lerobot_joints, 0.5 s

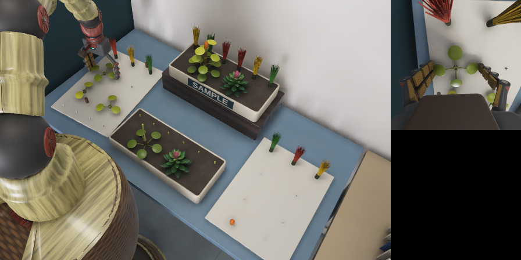R joints -39 56 36 52 -1 36 30, 566 439 20, 0 -1 -100, 18 -98 1, 115. Torso joints 380. Base. Camera -54 -436 1053, 48 32 -82, 58 -81 3
{"j1.pos": -39.5, "j2.pos": 55.9, "j3.pos": 35.5, "j4.pos": 52.1, "j5.pos": -0.6, "j6.pos": 36.1, "j7.pos": 29.8, "grip.pos": 87, "t1.pos": 380.5, "forward.pos": 0.0, "left.pos": 0.0, "turn_left.pos": 0.0}

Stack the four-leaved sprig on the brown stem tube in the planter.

{"j1.pos": -38.9, "j2.pos": 49.0, "j3.pos": 37.5, "j4.pos": 57.5, "j5.pos": -0.5, "j6.pos": 35.7, "j7.pos": 28.6, "grip.pos": 84, "t1.pos": 380.5, "forward.pos": 0.0, "left.pos": 0.1, "turn_left.pos": 0.0}
